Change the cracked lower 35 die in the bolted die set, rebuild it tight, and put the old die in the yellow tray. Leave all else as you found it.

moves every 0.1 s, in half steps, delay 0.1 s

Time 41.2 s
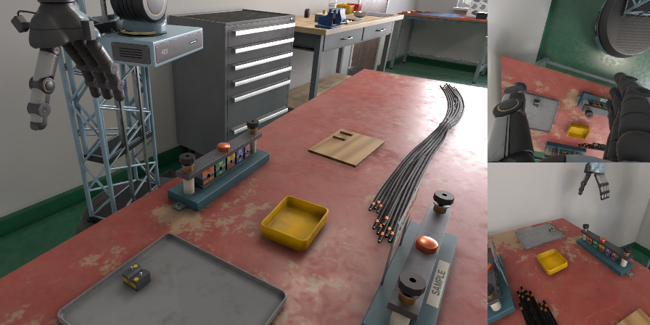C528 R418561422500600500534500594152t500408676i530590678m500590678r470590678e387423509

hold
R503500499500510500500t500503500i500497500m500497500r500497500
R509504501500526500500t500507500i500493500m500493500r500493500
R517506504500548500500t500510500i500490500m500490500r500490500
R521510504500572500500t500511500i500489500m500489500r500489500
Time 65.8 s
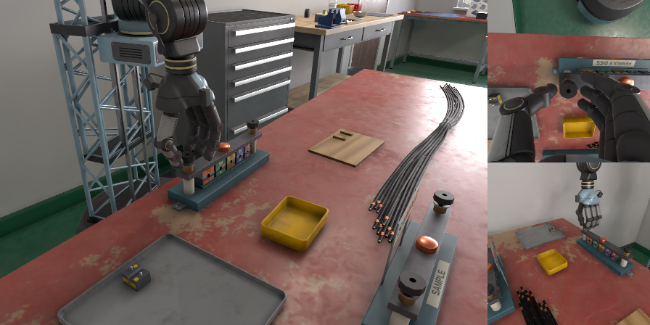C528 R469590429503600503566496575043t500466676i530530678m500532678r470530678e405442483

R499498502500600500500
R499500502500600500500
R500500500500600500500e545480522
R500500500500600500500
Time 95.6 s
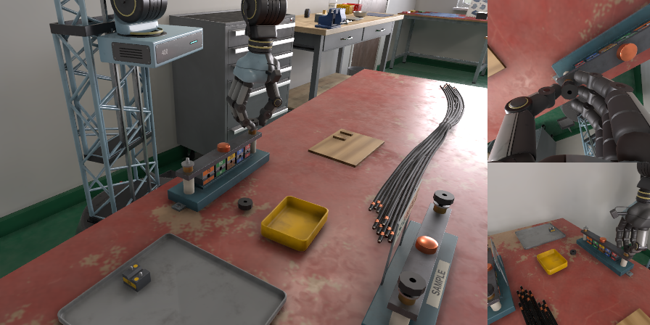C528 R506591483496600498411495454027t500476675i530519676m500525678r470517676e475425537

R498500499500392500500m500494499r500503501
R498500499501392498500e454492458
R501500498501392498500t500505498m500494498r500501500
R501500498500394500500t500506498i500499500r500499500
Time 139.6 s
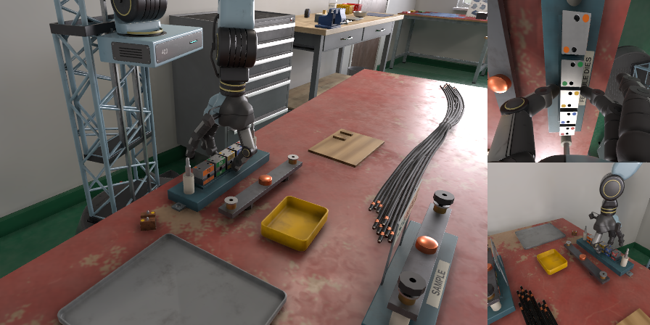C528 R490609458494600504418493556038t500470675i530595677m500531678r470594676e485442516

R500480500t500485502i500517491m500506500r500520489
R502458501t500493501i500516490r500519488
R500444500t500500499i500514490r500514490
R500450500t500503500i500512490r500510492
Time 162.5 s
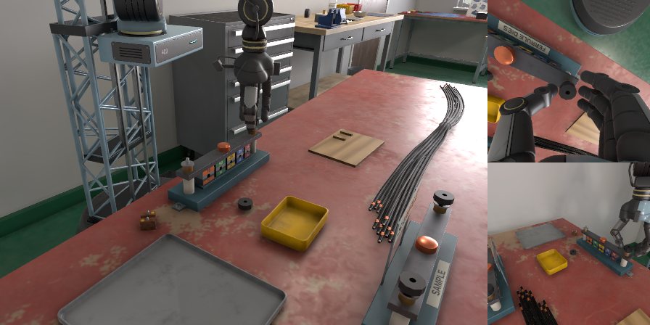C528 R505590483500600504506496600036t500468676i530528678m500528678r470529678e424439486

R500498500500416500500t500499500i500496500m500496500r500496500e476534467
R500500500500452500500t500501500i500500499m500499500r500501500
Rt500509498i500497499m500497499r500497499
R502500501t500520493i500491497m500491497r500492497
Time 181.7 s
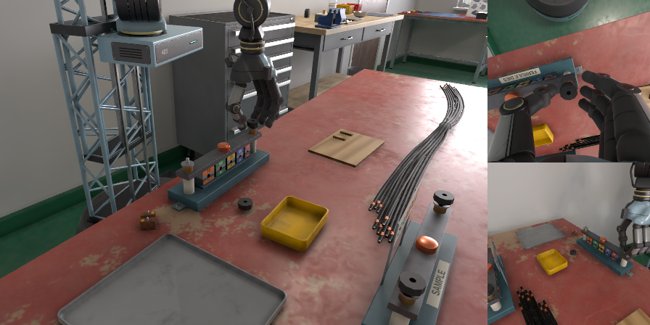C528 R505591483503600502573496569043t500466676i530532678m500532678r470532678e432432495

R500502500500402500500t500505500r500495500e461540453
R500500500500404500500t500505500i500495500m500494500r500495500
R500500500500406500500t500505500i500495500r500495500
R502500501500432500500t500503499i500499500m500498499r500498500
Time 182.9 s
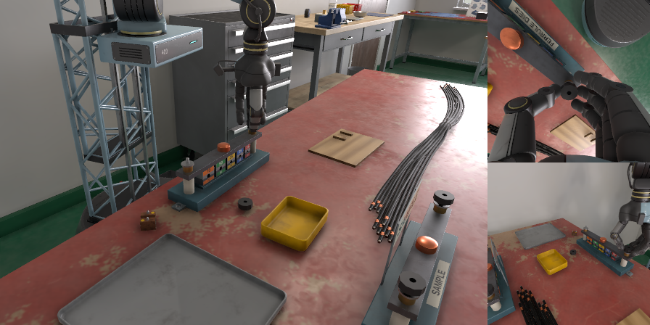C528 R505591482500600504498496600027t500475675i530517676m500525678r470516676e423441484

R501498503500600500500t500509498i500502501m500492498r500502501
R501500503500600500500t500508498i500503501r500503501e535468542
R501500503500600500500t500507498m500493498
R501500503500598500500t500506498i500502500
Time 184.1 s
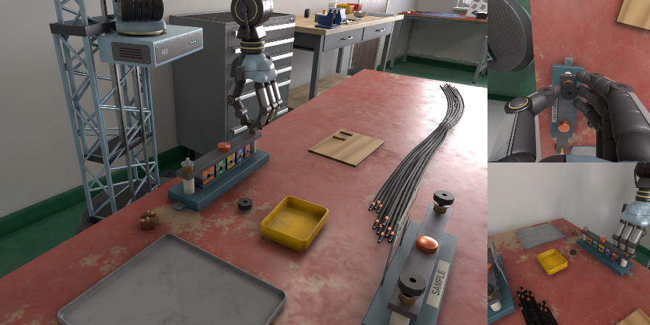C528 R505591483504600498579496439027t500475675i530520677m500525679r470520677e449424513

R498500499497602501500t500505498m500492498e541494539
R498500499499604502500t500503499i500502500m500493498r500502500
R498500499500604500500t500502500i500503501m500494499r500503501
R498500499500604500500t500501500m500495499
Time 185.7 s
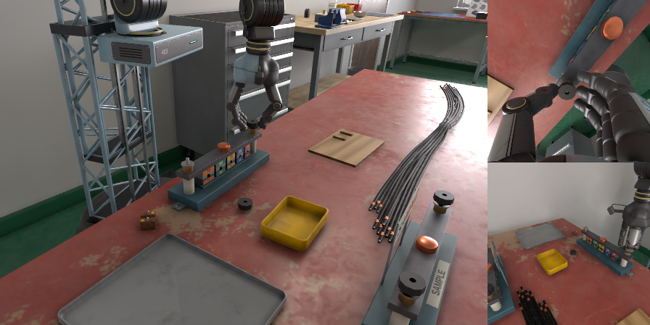C528 R505591482496600499400496493032t500469676i530524678m500524678r470523678e476425536

R497500501502386501500t500495499i500507500m500507500r500508500
R500500500500386500500t500495499e456494464
R502500501501390498500t500499499
R500500500501394498500t500501500m500501500
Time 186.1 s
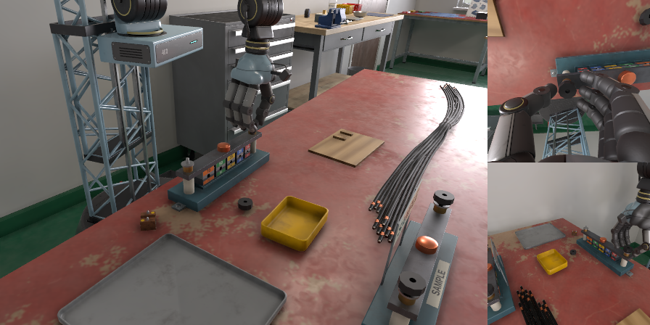C528 R505591483497600496441495420042t500465676i530530678m500530678r470530678e467423529

R502500501500394500500
R502500501502394501500
R500500500502396501500
R498500499501398498500
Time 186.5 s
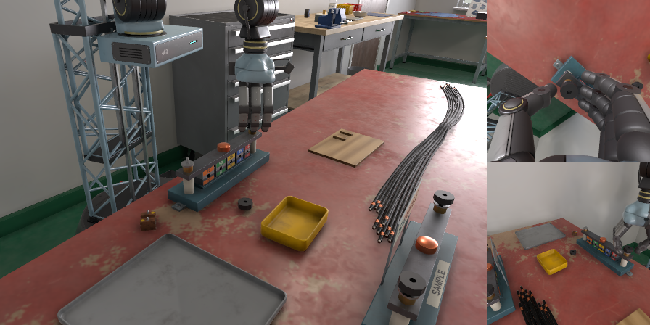C528 R505591483500600495518495402043t500466676i530531678m500532678r470531678e459423522

R499500502501398498500e450506453
R500500500500400500500
R501500498502400501500
R502500501502400501500
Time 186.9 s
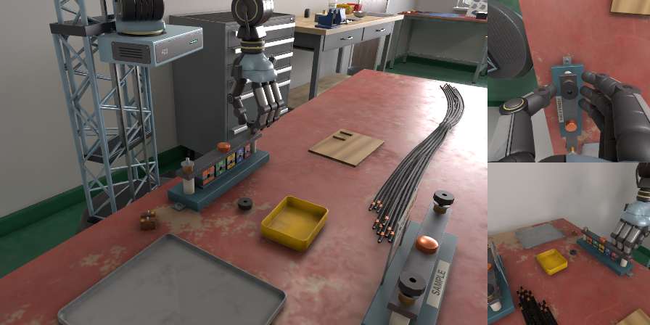C528 R505591483503600497582495443042t500466676i530531678m500532678r470531678e449424513

R500500500500402500500e448518452
R500500500501404498500
R498500499503404499500
R500500500500404500500
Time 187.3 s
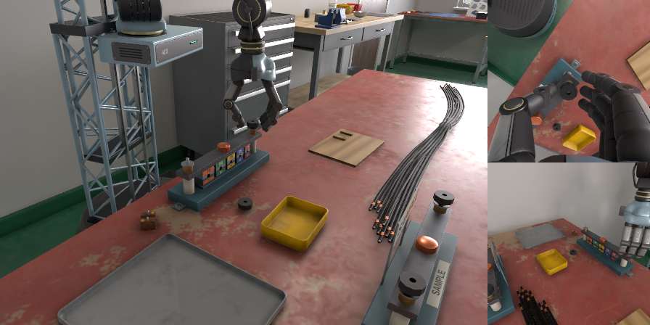C528 R505591483504600500599496514042t500466676i530531678m500532678r470531678e439428502

R500500500500404500500
R500500500500404500500t500501500i500499500m500498500r500499500
R501502498500404500500t500505500i500496500m500495500r500496500e460536452
R502500501500402500500m500495500
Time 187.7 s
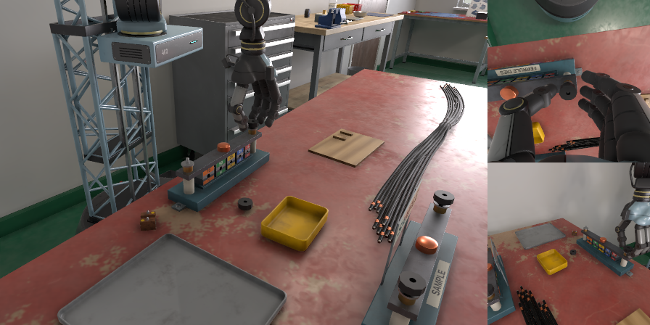C528 R505591483503600503564496577042t500466676i530531678m500531678r470531678e430434493

R500500500500404500500t500505500i500496500m500495500r500496500
R500500500500406500500t500505500i500496500m500495500r500496500
R500502500500414500500t500504500i500496500r500496500e474536464
R500500500500446500500t500503499i500499500m500499499r500499500
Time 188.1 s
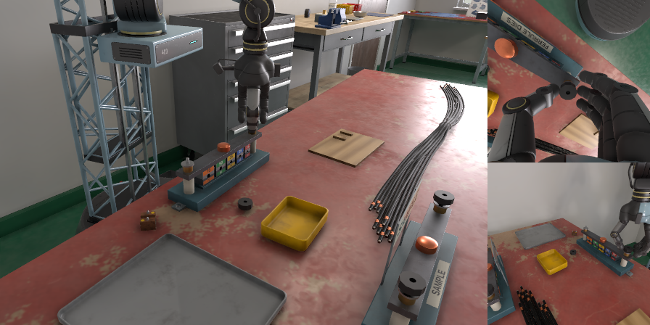C528 R505591483500600504496496600031t500471676i530526678m500526678r470527678e423441484

R502500501t500511496i500497499m500495498r500496499
Rt500518493i500493498m500490497r500493498
Rt500519493m500490497r500492498
R501500503500508500500t500521492i500492497m500488496r500493497
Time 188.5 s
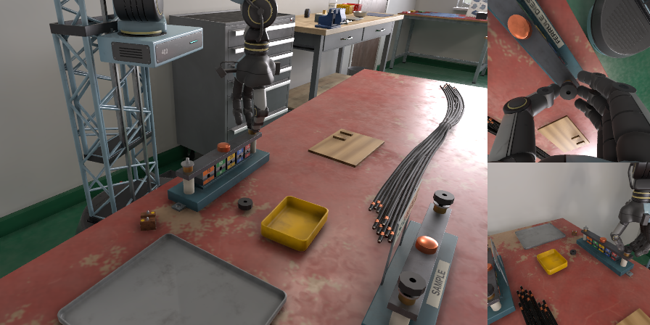C528 R505591482499600504472496596028t500473675i530523677m500525678r470522677e421445481

R499498504500540500500t500527488i500491497m500483494r500492497
R499498504500576500500t500527487m500482494r500493497
R500498507500594500500t500529487i500492498m500478493r500492498
R500498507500598500500e529464540
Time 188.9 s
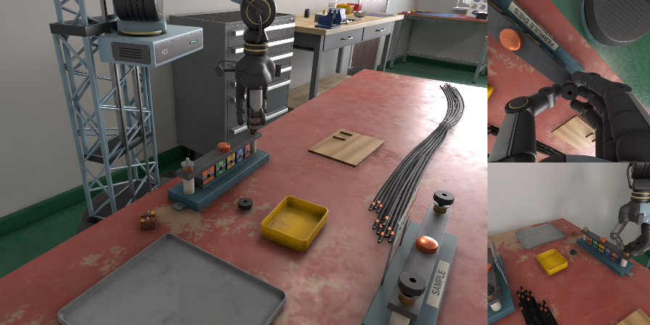C528 R505592482500600504500496600026t500477674i530513674m500526678r470513674e423441484

R500496507500600500500m500477493
R503496507501600498500
R503498507500600500500t500528488i500498500m500475492r500498500
R505498508500600500500m500474492
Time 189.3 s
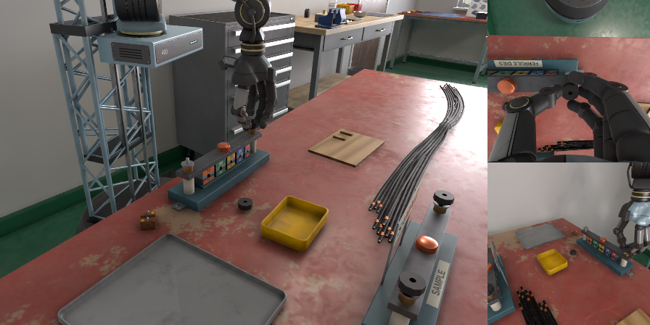C528 R505592482503600504567495574025t500478674i530508673m500526678r470508673e430434492

R506498506500602500500
R505498503497602501500t500528487e549472549
R505498503499600502500t500527488
R506498502500600500500t500525488i500501500m500474491r500501500
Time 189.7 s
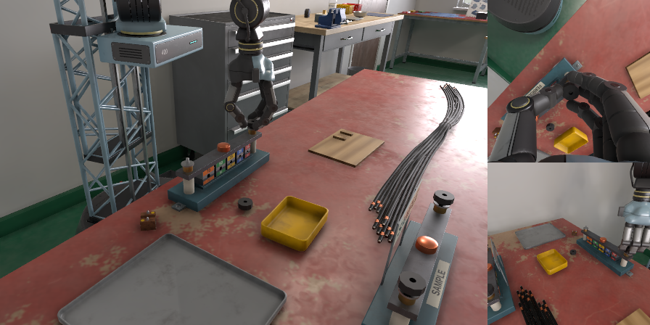C528 R504591483504600501600496509025t500479675i530506673m500527679r470507673e439428502

R507498500499602502500t500524489
R506498499499602502500t500523490i500502501m500475492r500502501
R504498498497604501500
R502498497497604501500t500524490
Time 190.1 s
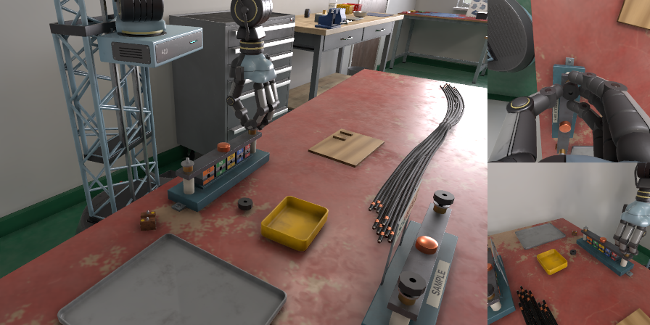C528 R505591483503600498579496439025t500478675i530507673m500527679r470507673e449424512

R503498495499606502500
R502498494500606500500e539498535
R499498494500608500500
R500498493499610502500t500523491m500475492
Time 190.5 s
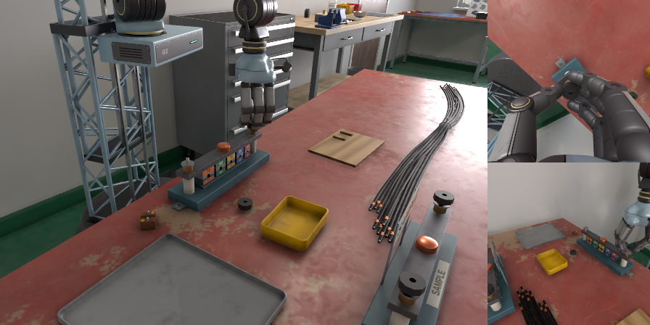C528 R505592483501600496514496401025t500479675i530508674m500527679r470508673e459423522

R504498493497612501500t500522491m500474491
R505496492497614501500t500521491
R503496488498616499500t500520492i500507503r500501501e536506529
R498498489498618499500t500519492m500476492r500502501e533506526
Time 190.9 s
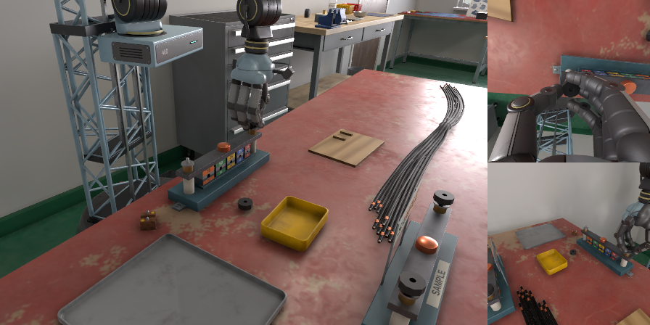C528 R505591484497600497439496421025t500479675i530505672m500527679r470508673e468423530

R496498488497620501500i500508503e536508529
R493498488497620501500i500509504m500482495r500502501e537508531
R490498489497620501500m500483495e535510530
R490498493497620501500i500503501e534510529
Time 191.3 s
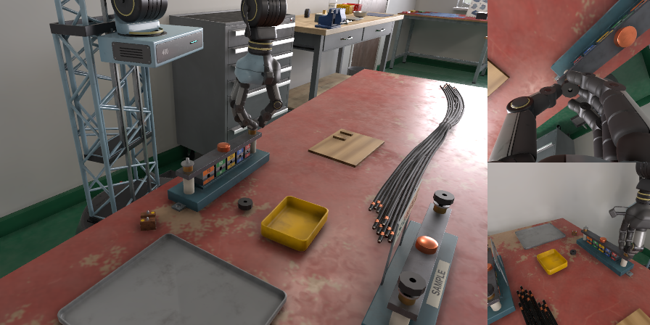C528 R506591484496600500400496493025t500477676i530508674m500525679r470510674e475425536

R490498489497620501500t500511496i500500499m500493498e533512526
R486498488499622502500t500501500i500499499m500502500r500499499e533512526
R484498495499596502500t500500499i500501500m500501500r500500499
R491500499499548502500t500501499m500502500r500501500
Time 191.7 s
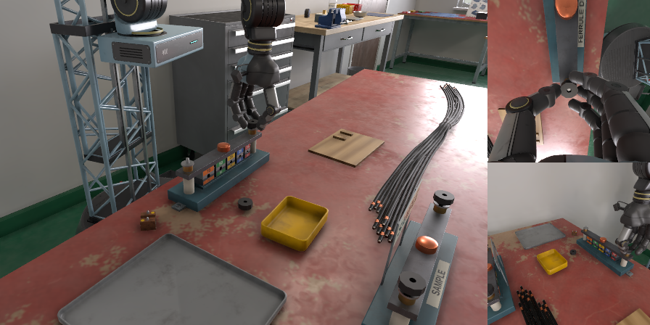C528 R506591483497600504430496571028t500474676i530509674m500525679r470510675e482427541

Rt500503499i500501500m500502500r500502500
Rt500503499i500502500m500502500r500502500
Rt500504499m500501500r500502500
Rt500501499i500504501m500503500r500504501
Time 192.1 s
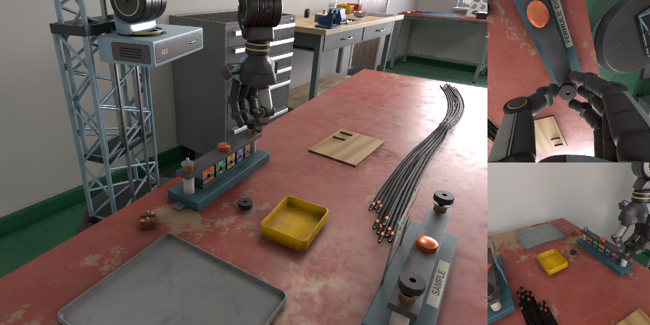C528 R505591483498600504446495584033t500471677i530510674m500527679r470511674e484428543

Rt500497498i500514502m500505499r500513502
Rt500494499i500518503m500505499r500517503
Rt500494499i500516503m500503499r500515503
R498498499i500510502r500509502
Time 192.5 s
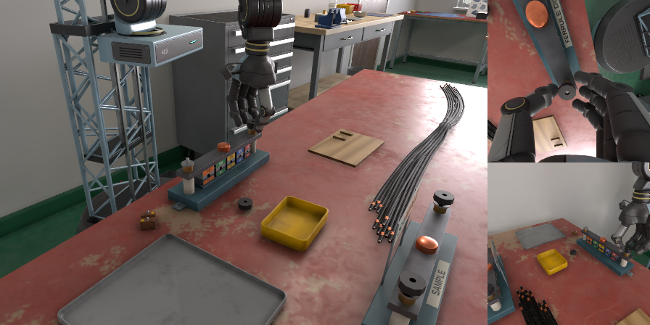C528 R505591483497600504446495584040t500468676i530521676m500531679r470522676e484428543

Rt500499500i500505501
R500492500i500504501m500501500r500503501
R500480500r500502500e502496523
R498468492500492500500r500502500e507496533
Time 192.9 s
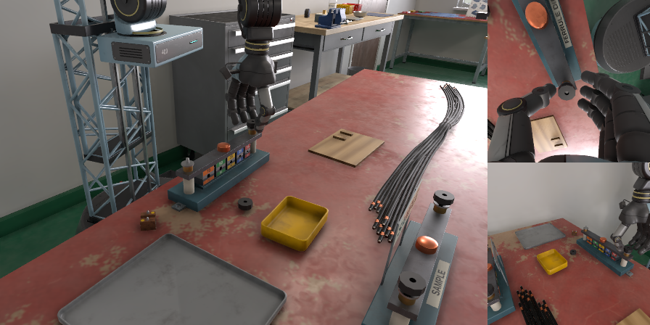C528 R505591483497600504446495584044t500464675i530531678m500532678r470530678e483428543

R499460480500476500500i500501500e503494528
R497466460500454500500
R494482439500428500500
R493500426500414500500
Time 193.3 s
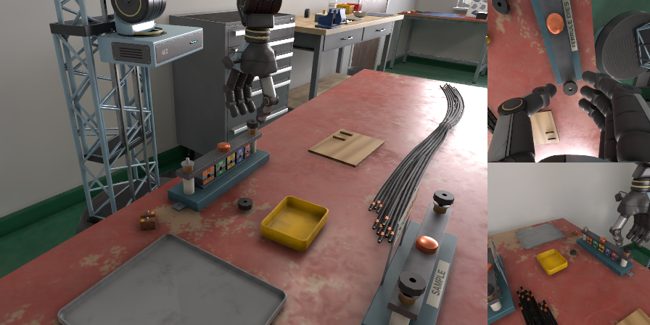C528 R505583478497600503432496573045t500465675i530533678m500533678r470532678e483426547

R494514425500410500500
R494522425500410500500
R494526425501412498500
R493530426501412498500
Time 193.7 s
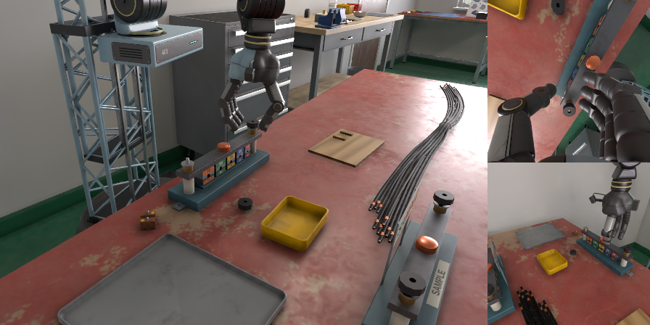C528 R504585462496600501401496514045t500465675i530533678m500533678r470532678e480429533

R493534426501412498500
R493536426499412497500
R492540425499410497500
R492544425501410498500
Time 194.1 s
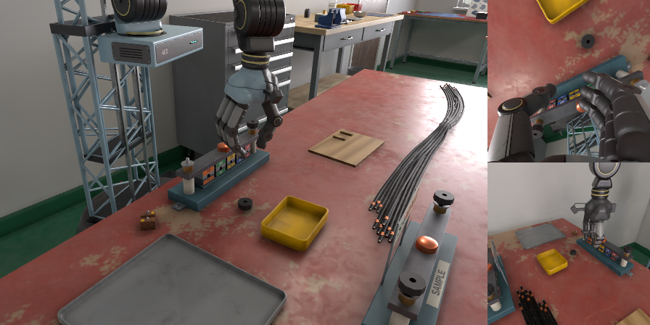C528 R502593445497600499414496449045t500465675i530533678m500533678r470532678e475436515

R494546425501410498500
R494548432499418497500e458544418
R495548442499430497500e462544427
R496540459499452497500e473536449
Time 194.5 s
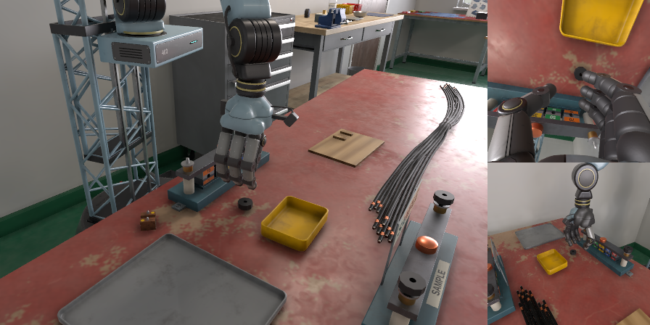C528 R501603429498600498464497407045t500465675i530533678m500533678r470532678e468445497

R498530477498472499500e486524470
R500512493498488499500e494510487
R500504500
hold
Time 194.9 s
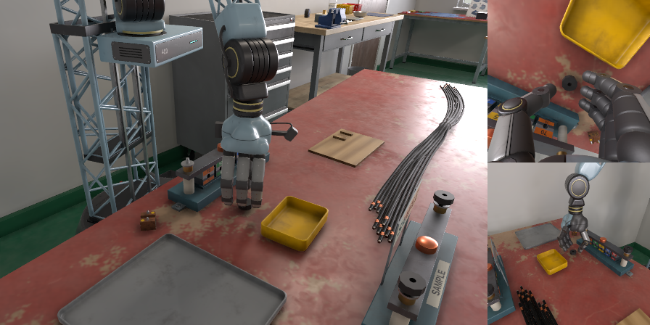C528 R500609423500600498489498401045t500465675i530533678m500533678r470532678e464451489

hold
hold
R501510498
R504522498t500501501i500498500m500498500r500498500
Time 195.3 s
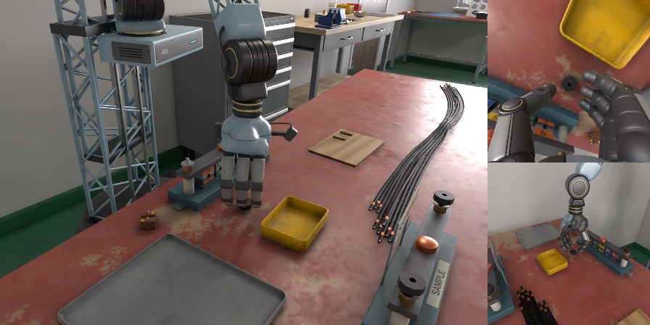C528 R501609423500600497488497401045t500465675i530533678m500533678r470532678e464451489

R504528498t500504501i500494500m500494500r500495500
R501526498t500508500i500491500m500491500r500491500
R500516500t500511500i500489500m500489500r500489500
Rt500506500i500495500m500494500r500495500
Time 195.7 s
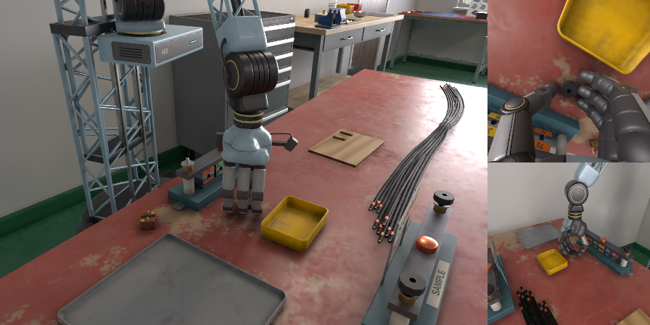C528 R501615423500600498488498401034t500469676i530526678m500527678r470527678e466455487

Rt500501500i500495500m500499500r500495500
Rt500511496i500496498m500493497r500496498
R500500500t500522491i500490496m500487495r500490496
R498490499499496502500t500527488i500488495m500484494r500489495
